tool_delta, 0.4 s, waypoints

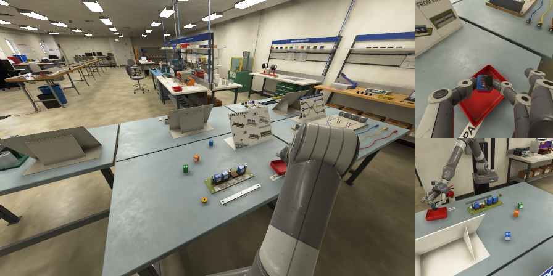R 524 597 689, 39 67 63, 85 0 -52, 25, tips 0 -24 175, 30 95 176, 0 25 178, -30 97 176. Base. Camera 697, 0 54 84, 100 0 0

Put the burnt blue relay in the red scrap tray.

R485500513500500500485t500525489m500461481r500500500 B500500500
